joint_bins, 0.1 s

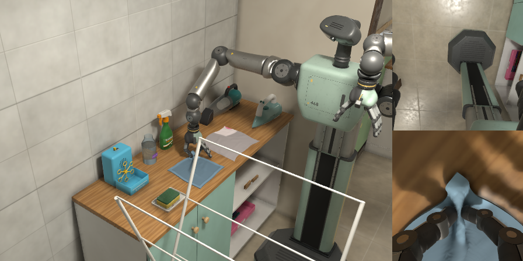R joints 29 94 -65 100 -54 -2 -38, 314 -585 884, 0 1 -100, -70 72 0, 2, tips 0 -9 146, 23 89 140, 0 11 147, -23 89 140. L joints 166 35 -123 121 -77 59 -105, 367 183 1365, 0 0 -100, 0 -100 0, 126, tips 0 76 145, 23 -74 147, 0 -74 147, -23 -74 147. Torso joints 841. Camera 1748 468 2097, -70 -50 -51, -59 81 1

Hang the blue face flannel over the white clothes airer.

131 134 131 133 127 133 129 0 128 128 128 128 126 129 128 128 128 128 127 129 128 128 128 128 128 128 128 255 128 128 128 128 128 128 128 128 128 128 128 128 128
